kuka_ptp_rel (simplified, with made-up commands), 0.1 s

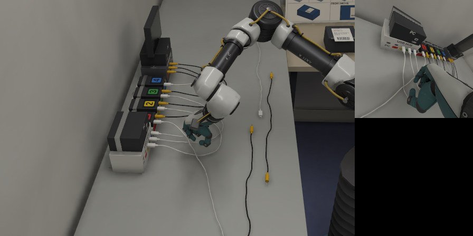R joints 2 116 105 -102 85 -73, 403 -490 909, -2 3 -100, 5 -100 -3, 8, tips 18 31 107, 18 64 108, 6 44 74, -10 40 66, -22 39 60. Torso joints 193. Base. Camera 1089 275 1815, -49 -61 -62, -74 67 -8

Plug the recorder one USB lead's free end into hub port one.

PTP_REL {A1 -0.12, A2 0.87, A3 3.01, A4 -0.96, A5 -3.17, A6 -1.49}
GRIP(7.5)
